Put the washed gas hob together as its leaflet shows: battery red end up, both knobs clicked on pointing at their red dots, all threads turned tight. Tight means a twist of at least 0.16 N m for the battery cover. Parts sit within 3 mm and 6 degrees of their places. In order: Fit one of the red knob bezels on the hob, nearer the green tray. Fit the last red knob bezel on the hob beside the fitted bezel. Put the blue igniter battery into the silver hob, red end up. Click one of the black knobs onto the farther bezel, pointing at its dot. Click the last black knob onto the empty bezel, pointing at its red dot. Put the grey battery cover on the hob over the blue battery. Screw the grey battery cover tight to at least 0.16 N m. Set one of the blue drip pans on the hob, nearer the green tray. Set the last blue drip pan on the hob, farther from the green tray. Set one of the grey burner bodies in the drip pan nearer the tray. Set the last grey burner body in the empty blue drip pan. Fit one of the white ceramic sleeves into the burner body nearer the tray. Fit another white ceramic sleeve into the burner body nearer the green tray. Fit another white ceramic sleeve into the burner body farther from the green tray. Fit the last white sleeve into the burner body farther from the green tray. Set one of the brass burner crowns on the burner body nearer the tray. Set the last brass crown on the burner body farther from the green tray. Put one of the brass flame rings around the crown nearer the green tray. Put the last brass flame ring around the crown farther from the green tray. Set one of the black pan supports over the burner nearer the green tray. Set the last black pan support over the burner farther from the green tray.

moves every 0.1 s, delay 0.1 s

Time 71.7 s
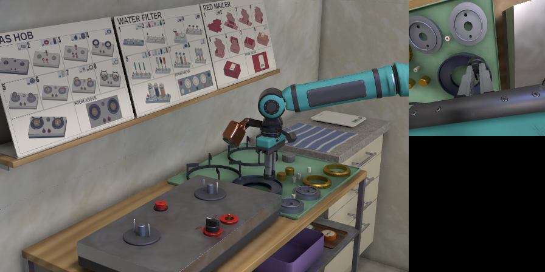C518 R551679696500600501444501417011

R463488420
R462488420
R462488421
R462488421
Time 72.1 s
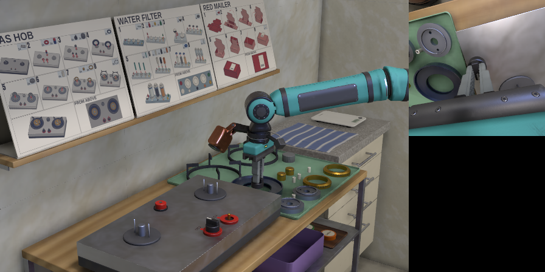C518 R539675671500600501444501417011

R462488421
R463489422499499500500
R464491424
R468494431
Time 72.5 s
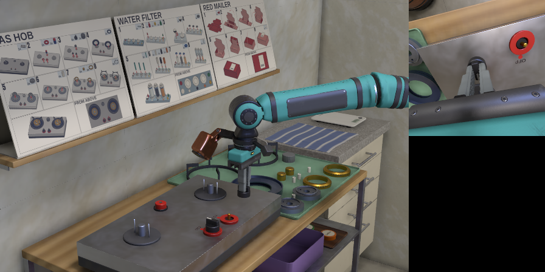C518 R527672647500600501444500417011

R473498441
R480504456
R486508470
R492508483500500501500
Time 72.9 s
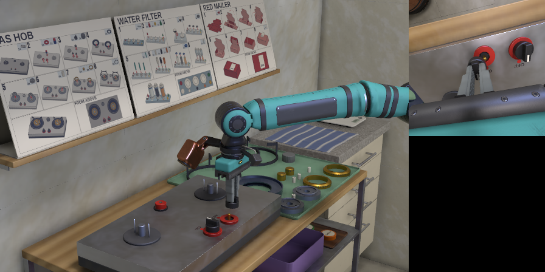C518 R519672630500600500445500417011

hold
hold
hold
hold
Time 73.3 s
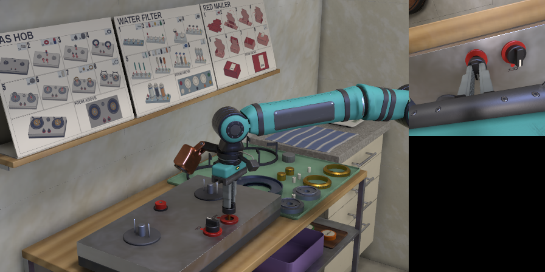C518 R517674627500600500445500417011

hold
hold
R502498501
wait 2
R502499501
R502501501
R502503501
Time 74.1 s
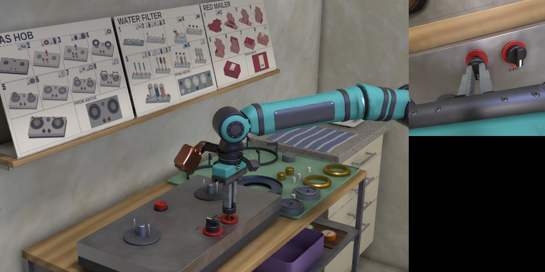C518 R517674627500600500445500417011

R502504501
R501505501
R501505500
R501505500
